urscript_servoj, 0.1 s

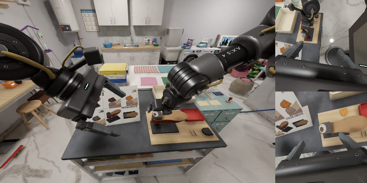R joints 127 19 -118 135 -62 -11 19, 477 -142 272, 45 6 -89, 6 -100 -4, 110. L joints 119 34 -60 142 -62 22 -54, 313 41 465, 11 -65 -75, -98 6 -20, 110. Torso joints 814. Base. Camera 137 -4 664, 80 -4 -60, -5 -100 0
servoj([2.2225, 0.3277, -2.0597, 2.3509, -1.0821, -0.1913, 0.3233]) # right
rq_move(0) # right
servoj([2.0732, 0.5893, -1.0386, 2.4752, -1.0747, 0.3853, -0.9346]) # left
rq_move(0) # left
set_torso([0.814])
set_base([0.000, 0.000, 0.0000])

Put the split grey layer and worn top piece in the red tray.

servoj([2.2609, 0.3123, -2.1081, 2.3494, -1.0907, -0.2091, 0.3627]) # right
servoj([2.0717, 0.5889, -1.0395, 2.4766, -1.0749, 0.3825, -0.9345]) # left
set_torso([0.815])
set_base([0.000, 0.000, -0.0002])
